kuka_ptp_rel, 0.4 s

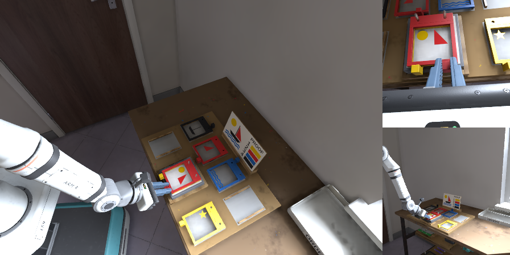R joints 2 31 134 -35 -34 12, 580 53 834, 68 30 -67, 40 -92 0, 13. Torso joints 437. Base. Camera 657 -212 1548, 3 59 -81, 100 -5 0

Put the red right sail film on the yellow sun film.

GRIP(32.8)
